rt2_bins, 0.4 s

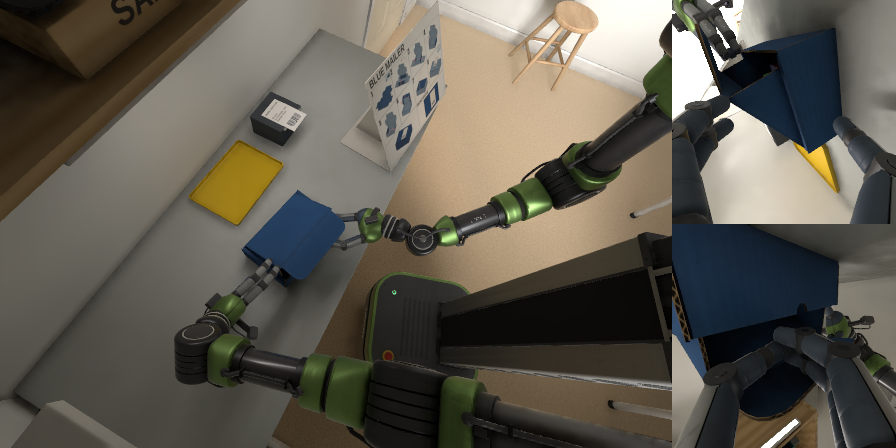R 498 -101 892, 91 38 -18, -39 92 -2, 0, tips 0 -2 142, 12 -1 143, -12 4 145. L 635 27 891, -32 -85 -41, 53 20 -82, 96, tips 0 57 146, 12 -58 147, -12 -56 146. Base. Camera 492 170 1617, -2 -39 -92, -98 -17 9

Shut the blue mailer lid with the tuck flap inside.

0 129 130 128 128 128 128 238 128 119 129 128 136 129 128 134 129 128 128 128 128 128 128 92 128 128 128 128 130 128 128 128 128 128 128 128
